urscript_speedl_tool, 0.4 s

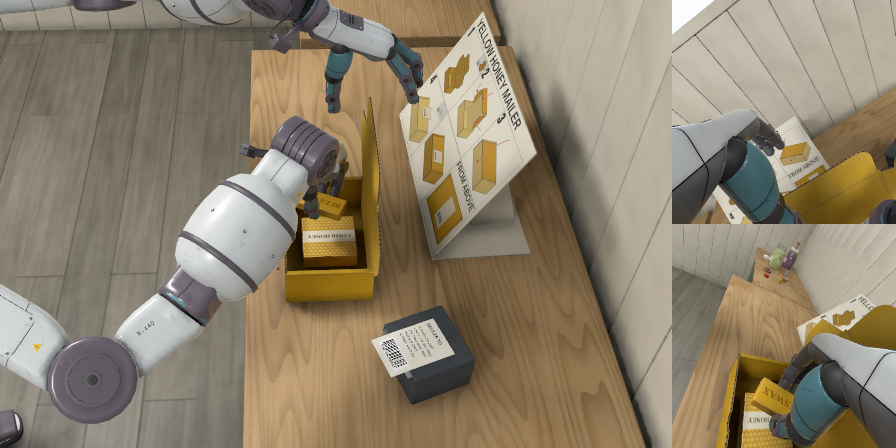R -7 1066 1037, 0 100 0, 38 0 92, 35, tips 21 29 153, 29 84 155, 6 84 154. L 76 850 1059, 18 98 1, -98 18 -5, 108, tips 22 6 153, 30 -123 155, 6 -122 155. Base. Camera 1197, 1 74 68, 100 -2 0

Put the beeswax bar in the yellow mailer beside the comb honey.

speedl(in_tool([-0.003, 0.002, 0.127, -0.02, 0.01, 0.02]), a=5) # right
rq_move(213) # right
set_thumb([0.000, 0.000, 0.000]) # right
set_index([0.000, 0.000, 0.000]) # right
set_middle([0.000, 0.000, 0.000]) # right
speedl(in_tool([0.000, 0.000, 0.000, 0.00, 0.00, 0.00]), a=5) # left
rq_move(89) # left
set_thumb([-0.002, -0.035, 0.000]) # left
set_index([0.000, 0.036, 0.000]) # left
set_middle([0.000, 0.036, 0.000]) # left
set_base([0.000, 0.000, 0.000])
